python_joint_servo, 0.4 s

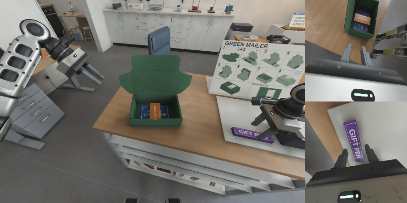R joints 78 89 -93 110 84 -76 -53, 340 -434 921, 0 0 -100, 97 -25 0, 52. L joints 55 42 -27 84 93 -104 -57, 491 222 1061, -1 -62 -79, -100 0 2, 29. Torso joints 454. Base. Head 0 47. Camera 120 0 1327, 68 0 -73, 0 -100 0
right.servo_j([1.359, 1.555, -1.622, 1.928, 1.469, -1.327, -0.933])
right.gripper.move(0.052)
left.servo_j([0.957, 0.732, -0.477, 1.465, 1.631, -1.811, -0.992])
left.gripper.move(0.029)
torso.move(0.454)
base.move(0.000, 0.000, 0.000)
head.move(0.001, 0.819)

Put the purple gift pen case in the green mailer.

right.servo_j([1.282, 1.517, -1.668, 1.886, 1.424, -1.208, -0.921])
head.move(0.000, 0.817)
